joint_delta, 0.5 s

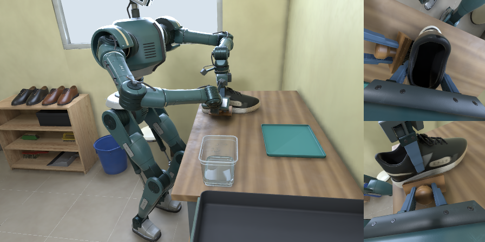R joints 63 37 -84 91 -62 48 -66, 435 -2 50, -14 79 -59, 99 16 -3, 36. L joints 77 31 -87 107 -101 90 -79, 410 86 75, -1 1 -100, -43 90 1, 70. Torso joints 374. Base. Camera 853 -1054 517, -46 78 -42, 87 48 -7

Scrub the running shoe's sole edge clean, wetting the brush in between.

R502524508516510516495464 L500499500500499499501491 B500500500
